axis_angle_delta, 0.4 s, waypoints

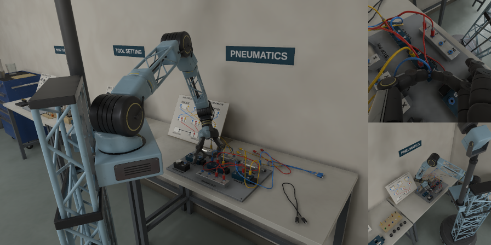R 513 347 70, -11 -66 -75, -98 17 -1, 4, tips 0 -15 159, 30 94 176, 0 12 161, -30 95 176. Camera 58 -880 795, 23 90 -37, 96 -27 -6

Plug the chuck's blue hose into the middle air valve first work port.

position: 0.0 0.0 -1.2; rotation: 0.51 0.62 -0.60 0.4; gripper: 0.0; thumb: 0.0 1.6 -1.0; index: 0.0 0.0 0.0; middle: 0.0 -2.5 -1.7; ring: 0.0 -0.1 0.1
